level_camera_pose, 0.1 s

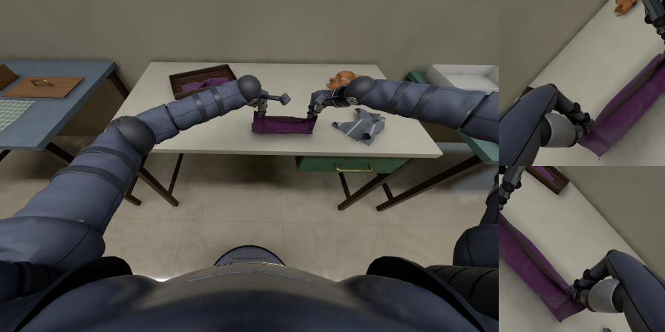R 251 451 532, -3 99 11, -27 -12 95, 0, tips 16 46 124, 25 50 126, 6 51 126, -10 43 56, -22 42 51. L 47 450 535, 3 99 11, -28 12 -95, 0, tips 13 -44 124, 25 -50 126, 7 -51 128, -10 -43 56, -22 -42 51. Base. Head 0 57. Camera 1403, 0 84 54, 100 0 0
R563613383497599511473488595000t500500500i500500500m500500500r500500500l500500500 L512613384503599511472512405000t500500500i500500500m500500500r500500500l500500500 B500500500 E500500

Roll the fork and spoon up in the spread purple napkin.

R563612385498600509473491596000t502527487i494485493m499485491 L512612385503600508472509404000t505472486i494515493m498518489
